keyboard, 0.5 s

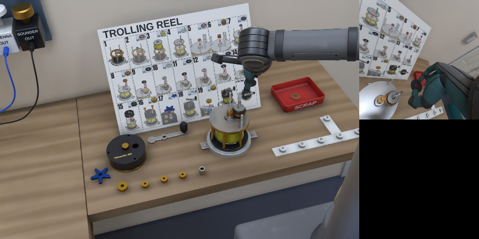R 138 651 771, -8 100 4, 42 0 91, 15, tips 14 20 91, 14 57 92, 5 38 53. Base. Camera 1658, -4 70 71, 100 6 0

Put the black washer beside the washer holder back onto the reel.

> a18 s10 e4 x15
